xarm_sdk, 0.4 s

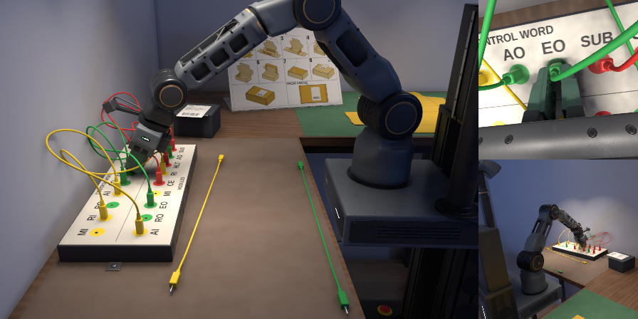R 637 117 59, 45 2 -89, 4 -100 0, 11. Base. Camera 373 971 442, 4 -92 -40, -100 -4 0
arm.set_servo_cartesian([636.6, 116.8, 59.0, -179.8, -26.9, 2.2])
arm.set_gripper_position(97)
base.move(0.0, 0.0, 0.0)

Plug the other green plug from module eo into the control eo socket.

arm.set_servo_cartesian([636.5, 116.8, 55.9, -179.8, -27.3, 2.2])
arm.set_gripper_position(235)
